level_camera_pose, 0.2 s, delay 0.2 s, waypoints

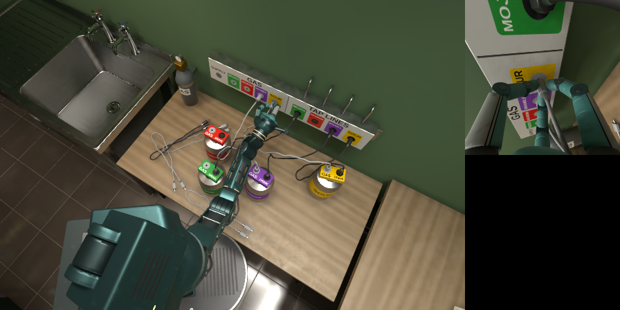R 145 1003 673, 31 27 91, -58 81 -5, 12, tips 0 -16 150, 13 7 151, -12 7 150. Base. Camera 1293, -2 91 41, 100 2 0
R536751418531527591442581495012t500500500i500500500m500500500 B500500500

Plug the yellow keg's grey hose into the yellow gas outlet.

R536751417544516588449586510000t500502499i491495496m508496497 B499500500
